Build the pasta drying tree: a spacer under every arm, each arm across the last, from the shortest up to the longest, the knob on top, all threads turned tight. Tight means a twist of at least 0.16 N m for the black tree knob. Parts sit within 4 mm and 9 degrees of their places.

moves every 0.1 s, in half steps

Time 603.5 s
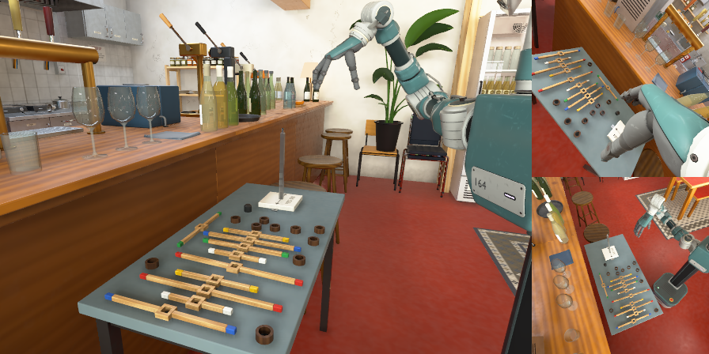C516 R552499500500600500400500499096t515488623i521606624m504606625r487607622l472604602e629510519

R501498498
Rm500498500
Ri498500500m500481499r500489501l500498501
Ri496500500m500456485r500458494l502476507
Ri495500500m502446462r502437467l506446496
Rm502461457r503451448l507440468
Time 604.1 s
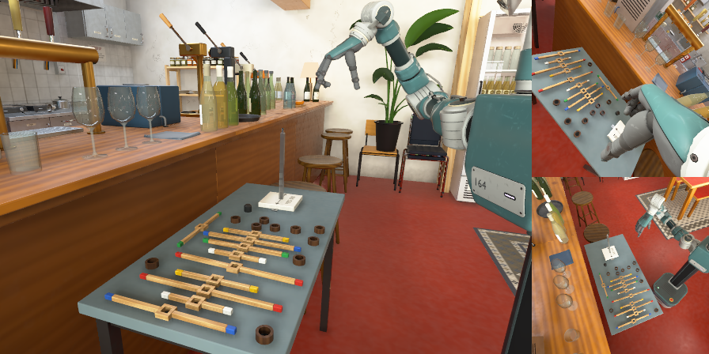C516 R552499500500600500400500499079t515488623i517606624m504559608r488560612l474574609e629510519

Ri498500500m502484471l505464455
Rl501490466
Rm500499494l500501485
Rm500500495r500500498l501500496
R499494496r500501496l500501497
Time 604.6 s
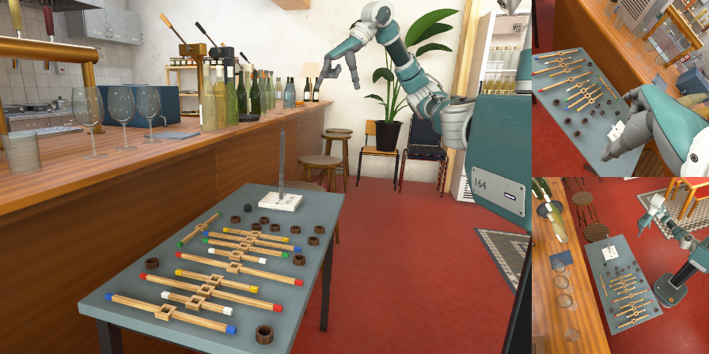C516 R552499500500600500400500499072t515488623i515606624m506543576r490539570l479538561e629510519

R499482496r500501496l500500499e504484499
R499468498l500501499e502470499
R501452498e496462501
R501448496e492460502
R501452496e500456500
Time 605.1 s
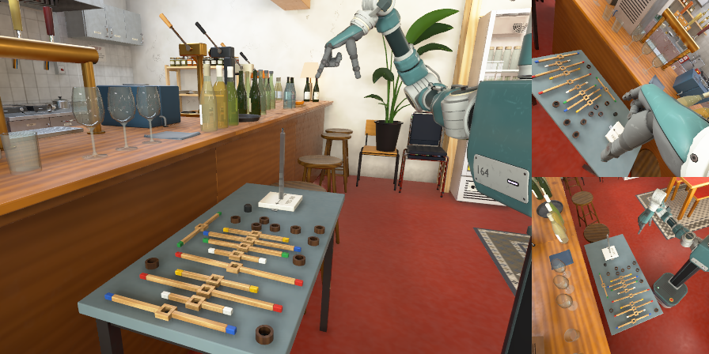C516 R552490500500600500400500499072t515488623i515606624m506544574r490540566l479539560e626503519

R499456498e506454498
R501460498e508458498
R501462498e506464498
R501464498e502468499
R499466496e502466501
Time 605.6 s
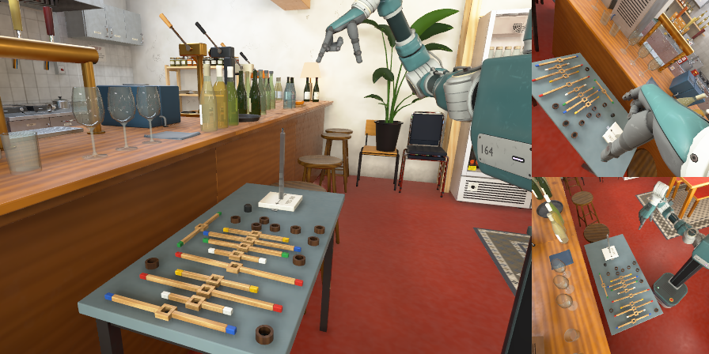C516 R552480500500600500400500499072t515488623i515606624m506544574r490540566l479539560e626493519

R499462496e506460500
R501462496e520454497
R501474498e524462496
hold
hold
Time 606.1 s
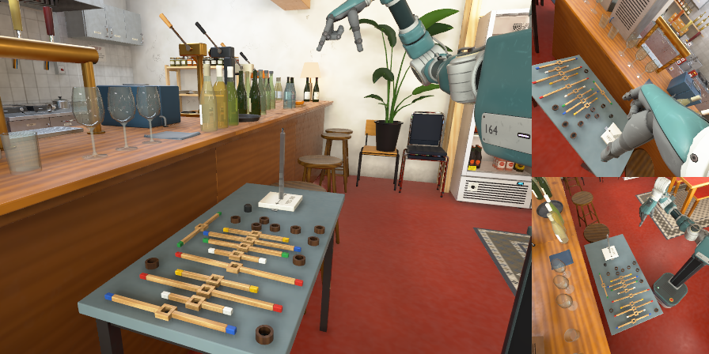C516 R552473500500600500400500499072t515488623i515606624m506544574r490540566l479539560e629484518

hold
hold
hold
R501498496 B502500499
B509502495
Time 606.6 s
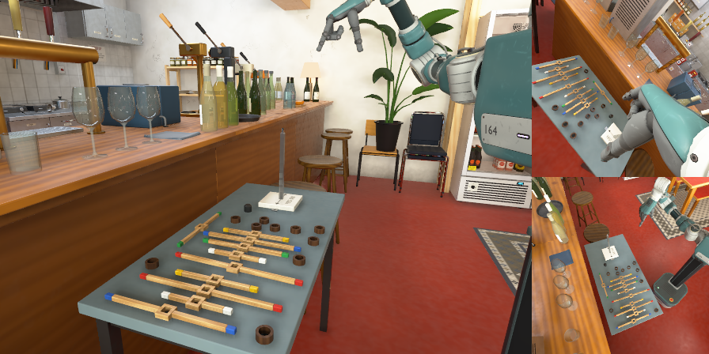C516 R552473500500600500400500499072t515488623i515606624m506544574r490540566l479539560e629484518

B521504489
B534507483
B544508479
B550510476
B553510474
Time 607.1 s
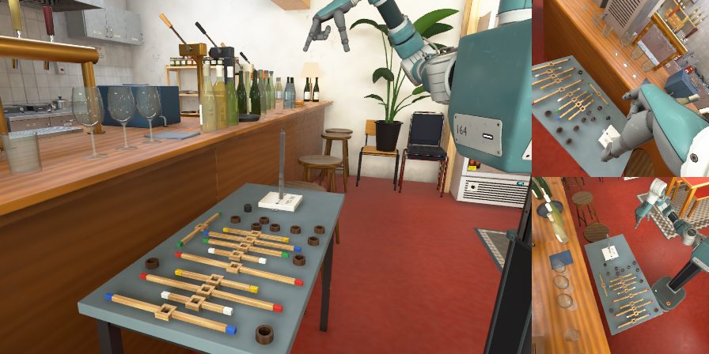C516 R540473501500600500400500505072t515488623i515606624m506544574r490540566l479539560e618484515

B553510473
B550509475
B543507478
B534506483
B522504488
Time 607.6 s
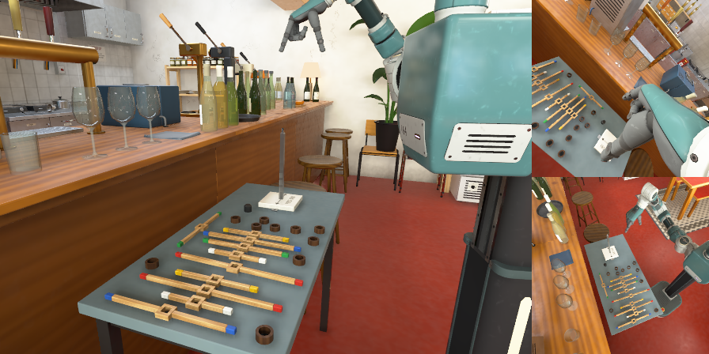C516 R524473504501600500401501514072t515488623i515606624m506544574r490540566l479539560e604484511

B510502494
hold
hold
hold
hold
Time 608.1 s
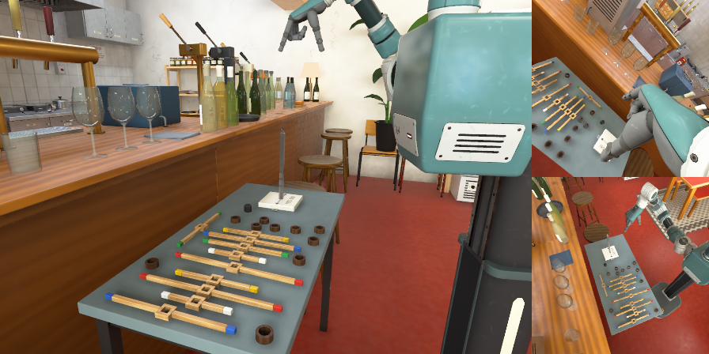C516 R525473505500600500401500515072t515488623i515606624m506544574r490540566l479539560e603484510

hold
hold
hold
hold
hold
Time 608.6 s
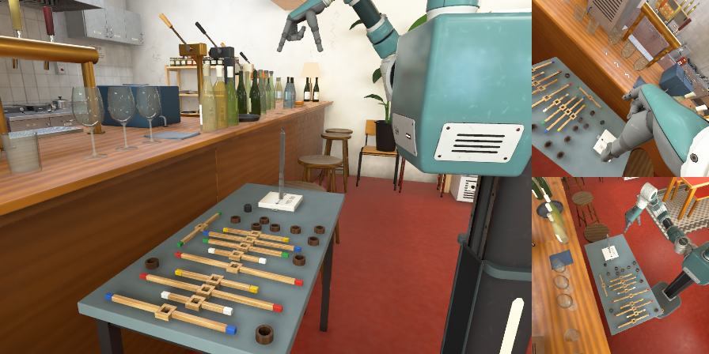C516 R524473505500600500401500515072t515488623i515606624m506544574r490540566l479539560e603484510

R495502495
R484510494501496498500
R471520491503492495500
R456530489502490493500
R444540484504488493500
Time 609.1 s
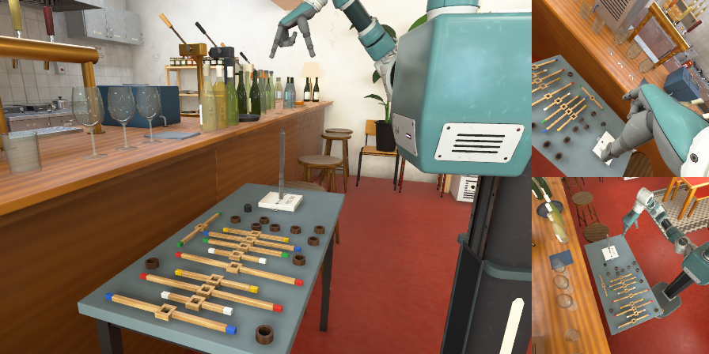C516 R517478503504600501400504509072t515488623i515606624m506544574r490540566l479539560e598485512

R434552479504486491500
R427564470503482489500
R421576464503480489500
R419590454503478489500
R420602443501474489500e430550501
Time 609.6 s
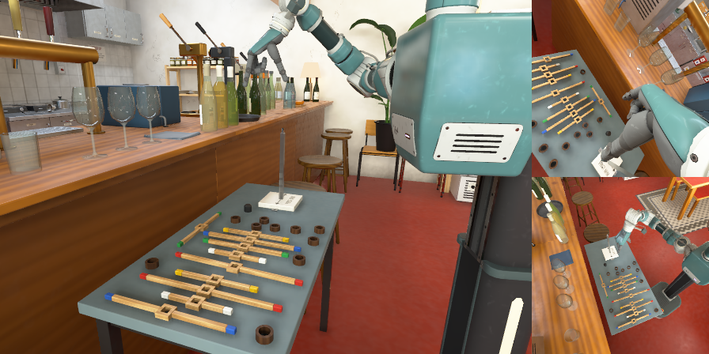C516 R496499495514599506401515491072t515488623i515606624m506544574r490540566l479539560e579493516

R425614431499472490500e427564497
R431624422495472491500e426576489
R440630409493472491500e433586481
R453634397492472492500e438598471
R467634387490472494500e448608460
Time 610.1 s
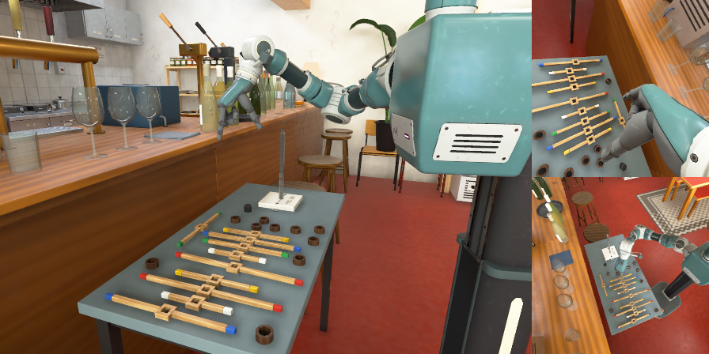C516 R480534472522597505409522465072t515488623i515606624m506544574r490540566l479539560e558515512

R479632379486474495500e459614449
R494626371484476496500e473616441
R505618366483478498500e485616431
R515606365479480500500e498612424
R525594366477484500500e510606416
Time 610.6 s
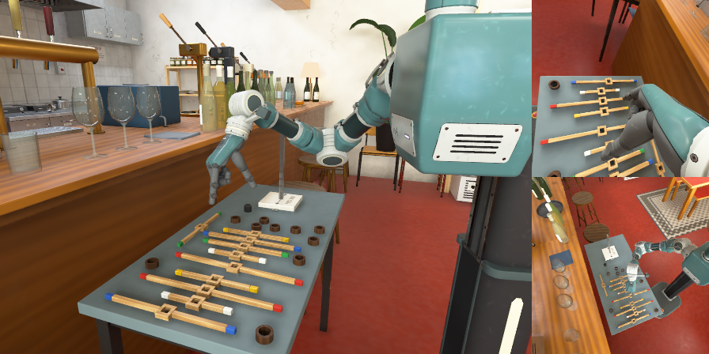C516 R479566437525597494419517444072t515488623i515606624m506544574r490540566l479539560e551545495

R533580371479488500500e520596414
R536564376479490500500e527586412
R537552384480492501500e532574412
R535540393480494501500e537564417
R534528406480498501500e538552421
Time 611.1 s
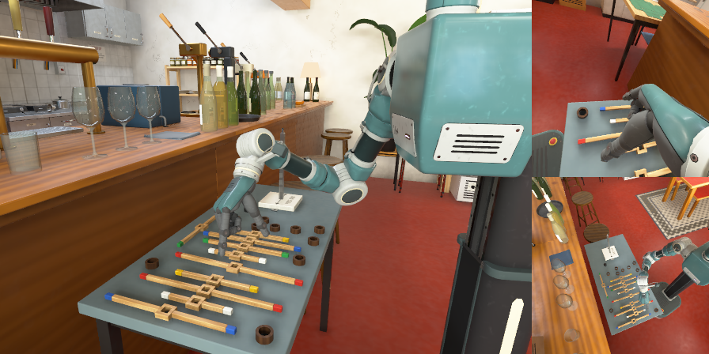C516 R488581406526594478424506435072t515488623i515606624m506544574r490540566l479539560e557567471

R531520417484500500500e538542427
R526514430485500500500e532532437
R521508442487500499500e529524448
R517504456490502501500e524516460
R514502469e519510470
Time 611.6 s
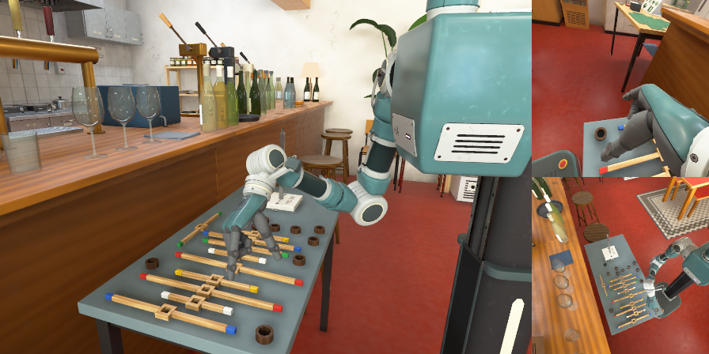C516 R494584390525591467423498436072t515488623i515606624m506544574r490540566l479539560e566575455

R509500481496500501500e512506482
R504500491
hold
hold
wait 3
R503498497
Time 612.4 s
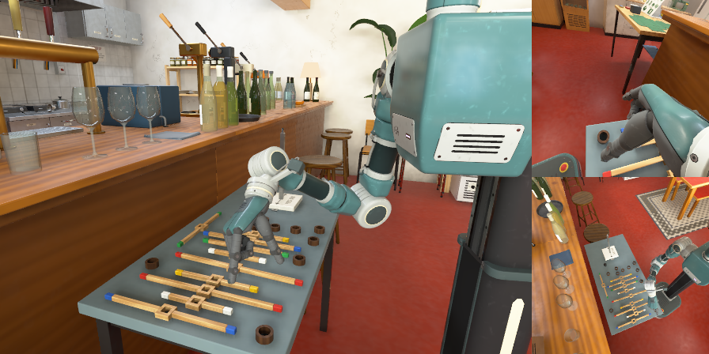C516 R494584388525591466424497436072t515488623i515606624m506544574r490540566l479539560e567576453

hold
hold
R503500497
hold
R501500498t500502500i500499500
R501508498t500507502i500493502
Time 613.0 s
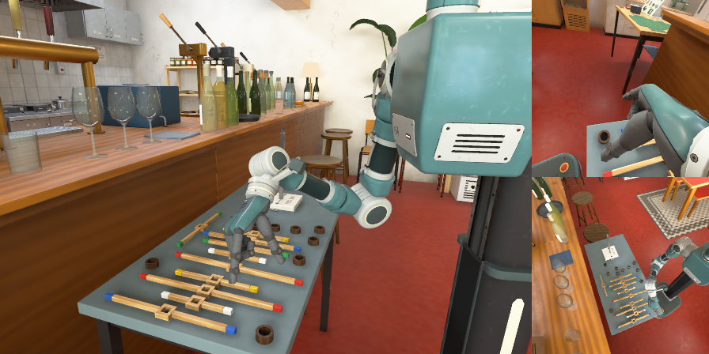C516 R495584388525591466424497436071t515488623i515605624m506544574r490540566l479539560e567576453

R501518498t500512501i500488501
R501526498t500515501i500485501
R499530498i500488500
R499532498t500510500i500488500
R501532498t500511500i500488500
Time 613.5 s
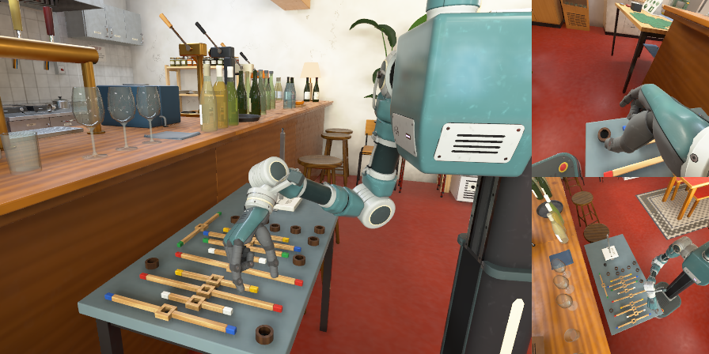C516 R494591388525591466424497435043t515506625i515585626m506544574r490540566l479539560e570576453

R501532498t500511500i500495500
R501532498t500503500i500496500
R501532498t500504499i500492499m500500499r500500499l500500499
R501532498500502500500t500498500i500499500m501500500r499500500l500499500
R502532499t500501500i500498500m500500501r499500500l500499500
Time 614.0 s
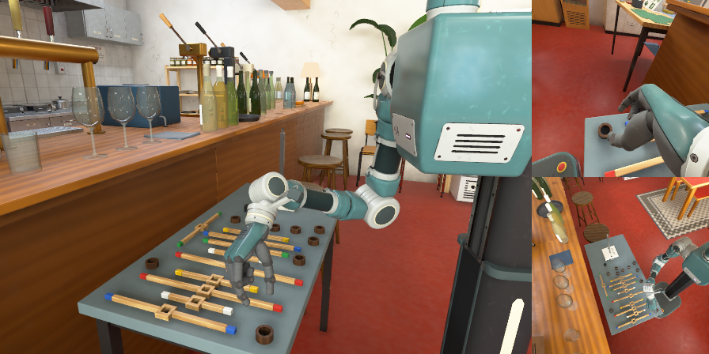C516 R495600388525591466424497436028t515516624i515574625m506544574r490540566l479539559e573576453

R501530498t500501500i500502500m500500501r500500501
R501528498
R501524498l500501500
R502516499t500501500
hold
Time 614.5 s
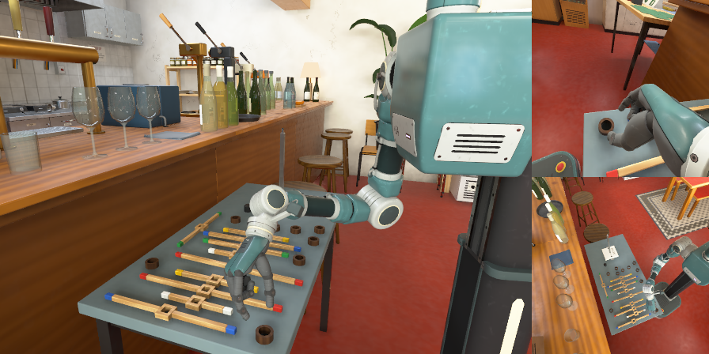C516 R495606388526590466423497436028t515516624i515576625m506544575r490540567l478539560e575577453

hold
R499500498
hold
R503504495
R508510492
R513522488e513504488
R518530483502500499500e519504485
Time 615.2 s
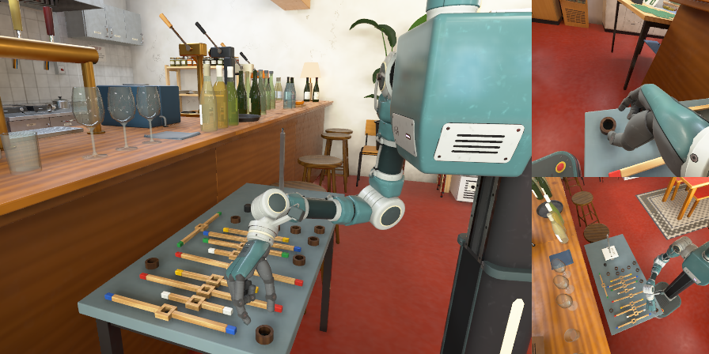C516 R496609387526590466423497436027t515517624i515576625m506544575r490540567l478539560e576577451

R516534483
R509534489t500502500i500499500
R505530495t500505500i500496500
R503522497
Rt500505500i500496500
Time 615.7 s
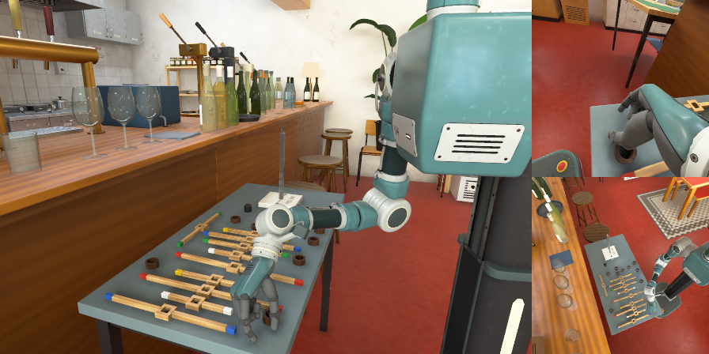C516 R498617384526591467423498436022t516521624i515573625m506544575r490540567l478539560e578577449

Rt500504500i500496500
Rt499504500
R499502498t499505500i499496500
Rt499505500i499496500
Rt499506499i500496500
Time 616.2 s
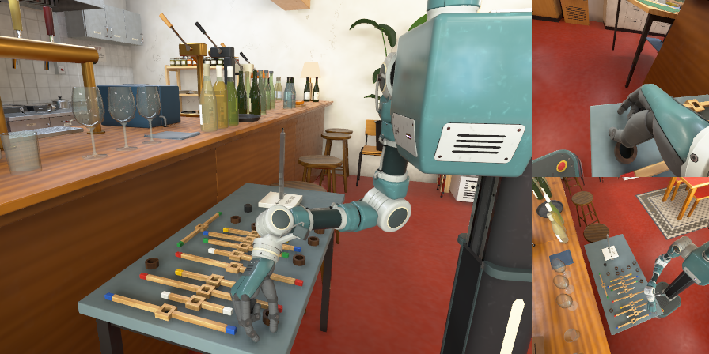C516 R498617384526591467423498436016t516525625i515568625m506543575r490540567l478539560e578577449

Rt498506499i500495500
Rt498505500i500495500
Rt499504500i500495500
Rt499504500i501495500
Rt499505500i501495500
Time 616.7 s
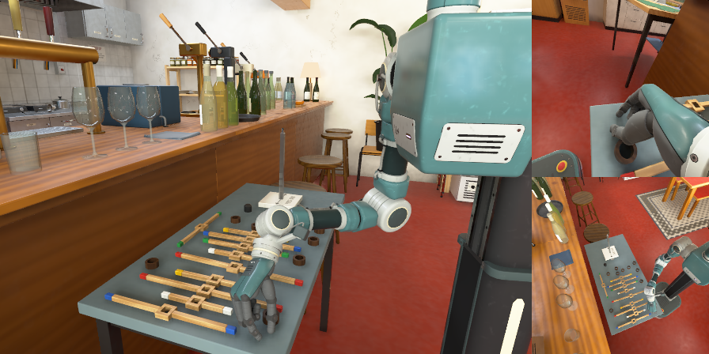C516 R498617384526591467423498436006t516530625i516560625m506543575r490540567l478539560e578577449

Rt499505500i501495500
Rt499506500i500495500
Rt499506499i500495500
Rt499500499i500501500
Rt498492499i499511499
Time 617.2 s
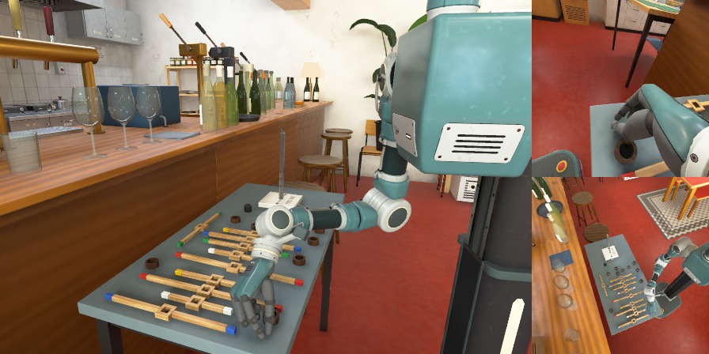C516 R498617384526591467423498436000t516537624i516554626m506544575r490540567l478539560e578577449

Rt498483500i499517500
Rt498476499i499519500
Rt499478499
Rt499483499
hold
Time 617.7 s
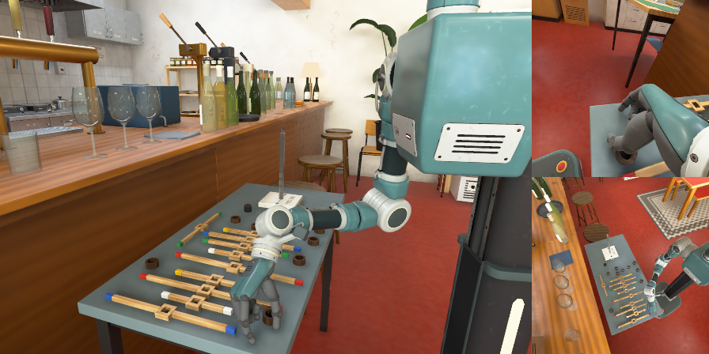C516 R498617384526591467423498436034t515511623i515576625m506544575r490540567l478539560e578577449

Rt499496500
Rt499500500
R502490499t499502501
R502476499t499504501
R502450499501502502500t500507501
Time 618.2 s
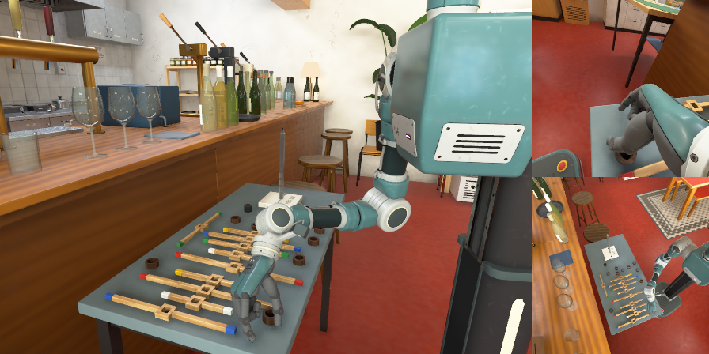C516 R498615384526591467423498436035t514510624i515576625m506544575r490540567l478539560e578577450

R503432503500506500500t501507501
R504432513500516500500
R503444524500528500500
R505458540500540500500t500501500e557498488
R509472554500548500500
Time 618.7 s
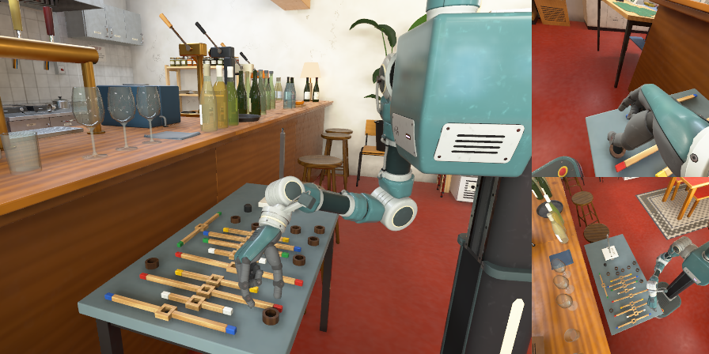C516 R498600390518591462412498453028t515517625i515576625m506544575r490540567l478539560e585577450

R511490561500544500500
R511508561500536500500
R510526545500526500500
R508540523500516500500
R505540503500508500500
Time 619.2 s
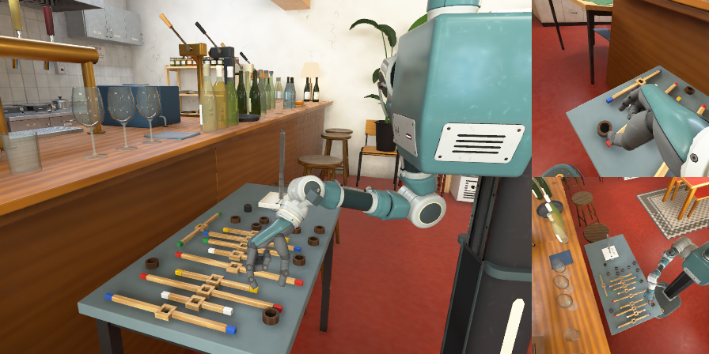C516 R501603403506591458402498481027t515517625i515576625m506544575r490540567l478539560e600574448

R504532493
R504518491
hold
hold
hold
R502510491
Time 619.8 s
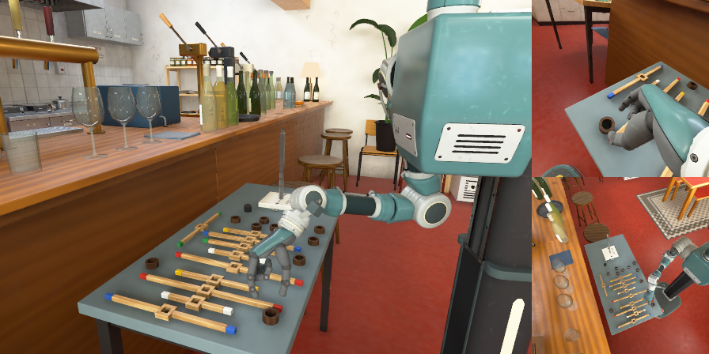C516 R501608402506591458402498482027t515517625i515576625m506544575r490540567l478539560e602573447

R504520484502502499500
R504534478
R504540478t500503500i500497500
R504538484t500505500i500495500
R502530493t500505500i500495500
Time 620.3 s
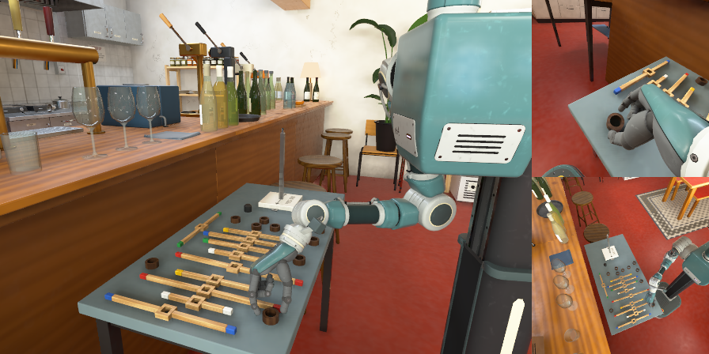C516 R502616398506591459402498482024t515520625i515574625m506544575r490540567l478539560e603574443

R499516498t500505500i500495500
Rt500504500i500495500
Rt499501500i500499500
Rt499506499i500495499m500500499r500500499l501500499
Rt499512497i501489497m500500497r500500497l501500497
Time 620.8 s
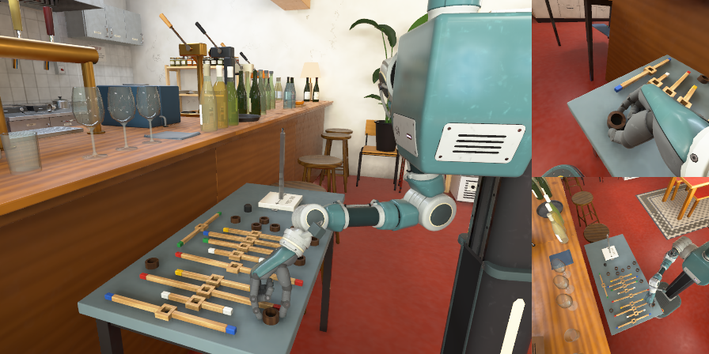C516 R502618398506591459402498482020t516522625i515570626m506544574r490540566l478539559e603574443

Rt500517496i502485496
R499500498m500500497r500500497l501500497
R499488498t500516496i502485496m500500497r500500497
R500472500t500516496m500500497r500500497l500500498
R501450510t500511498i501490498m500500497r500500497l500500498e502498501
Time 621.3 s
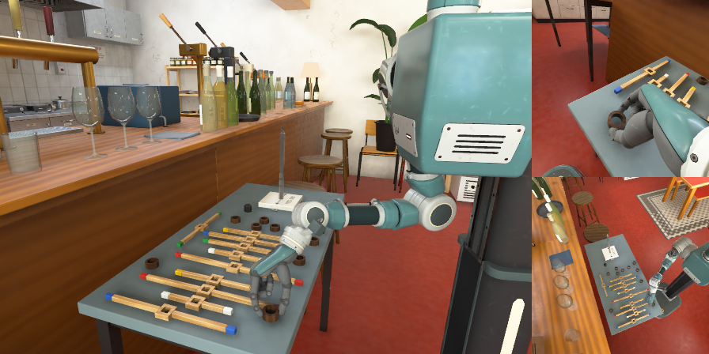C516 R502615398506591459402498482017t516524624i515569625m506544569r490540562l479540555e603574443

R501432525500502500500t500507499i501494499m500500497r500500497l500500498
R498428554500506500500m500500497l500501498
R498432584500510500500m500500497r500501498
R500438604500512500500t500509498i501492498m500501498l500501499
R500442614500512500500m500501498r500501499l500501499e509478564
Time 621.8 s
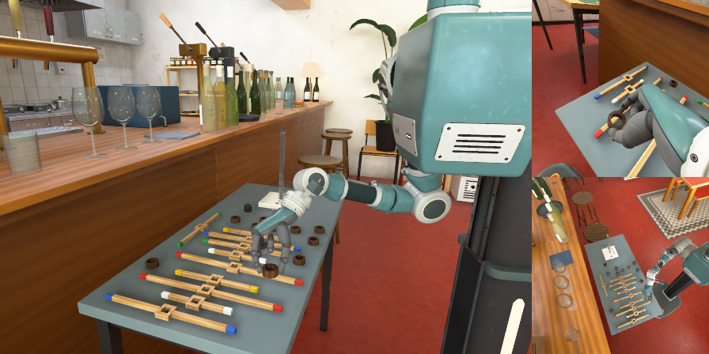C516 R502598415503591458401498489018t516523624i515569625m506544565r490540558l478541553e604571453

R501444618502514499500t500510498i501491498r500501499l500501499
R503446617502516499500t500511498i501489498
R507446614500518500500t501513497i501488497r499501499
R507446616500520500500t501515497i502486497m500500499r499501499l500500499e515470548
R509446616500520500500t501516496i502485496e513472540
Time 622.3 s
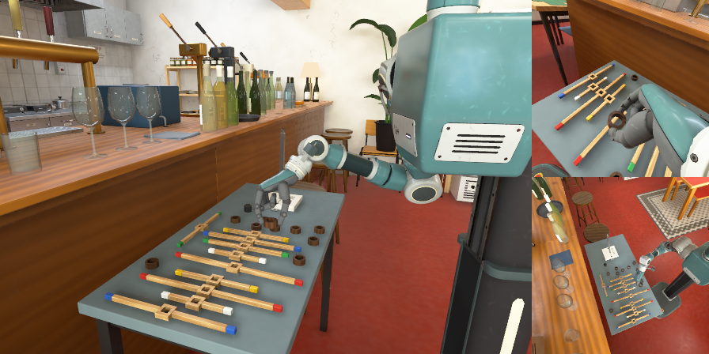C516 R503583447496591459400498505018t516524624i515569625m507545563r490542557l478542551e608563468

R511444615502520499500r500501499e510472537
R513442615502522499500
R512440613500524500500r500501499
R514438612500526500500
R516438612501526498500
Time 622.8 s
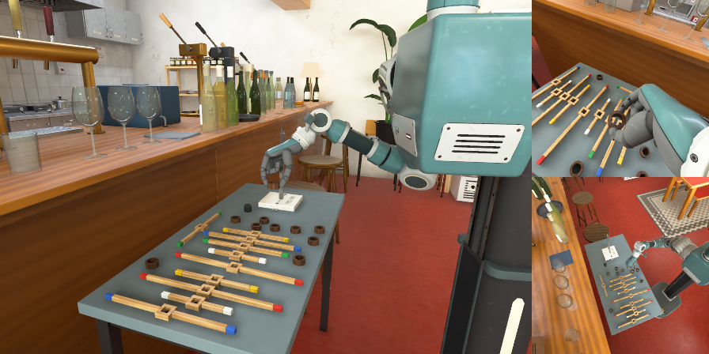C516 R506567479487591460404498527017t516524624i515569625m507545563r490543556l478542551e610556477

R518436611501526498500
R516436612500528500500
R516436610500530500500
R518436609502532499500
R518438611502532499500
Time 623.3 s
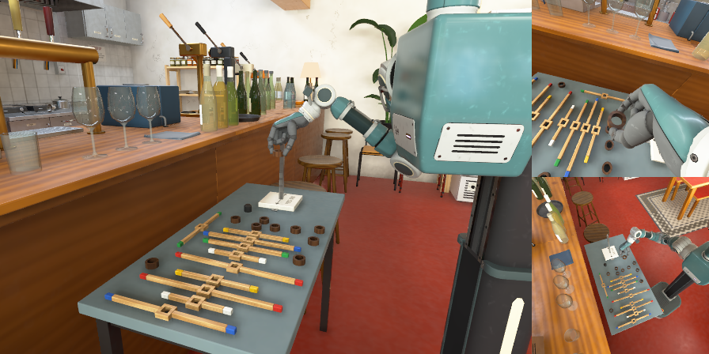C516 R511550509477591465414498551017t516524624i515569625m507545563r490543556l478542551e608550486

R517440614502532499500
R515444614500534500500
R515448616500534500500
R516456618502536499500
R517462622502536499500
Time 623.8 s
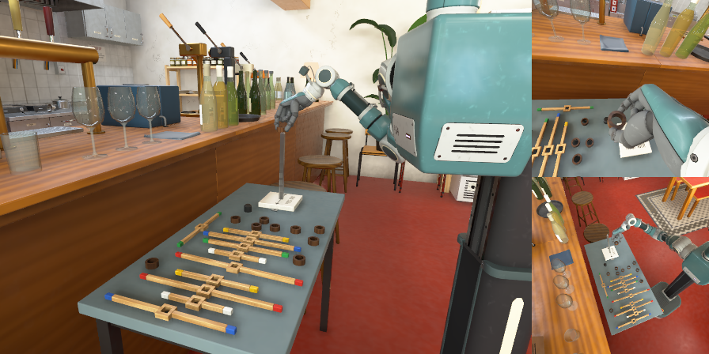C516 R516536541468591473434499575017t516524624i515569625m507545563r490543556l478542551e602540497

R516472624502536501500
R514484625502534499500e482456532
R512498613502528499500
R510506597502520499500
R506510569502512499500
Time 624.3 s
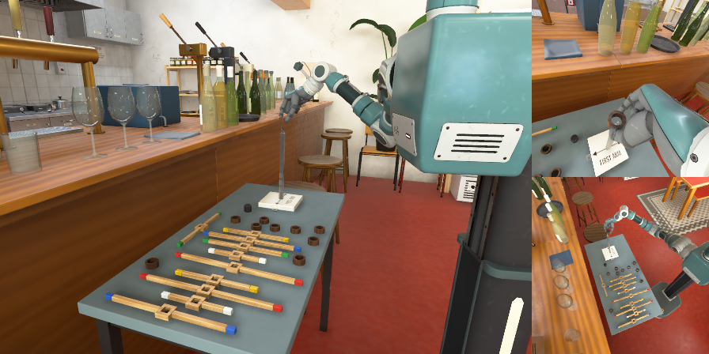C516 R520532572461591482456499590017t516524624i515569625m507545563r490543556l478542551e597530505

R505510542
R502506516
R501502502t501510498i501489498
Rt501506499i501493499
Rm500500501r500500501l501500501
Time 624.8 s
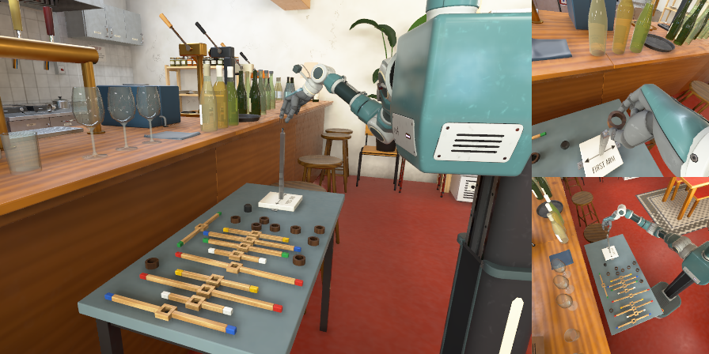C516 R520534578462591483457498590018t516524624i515570625m507545563r490543556l478542551e595528506

hold
Rt500507499
hold
R499498496
hold
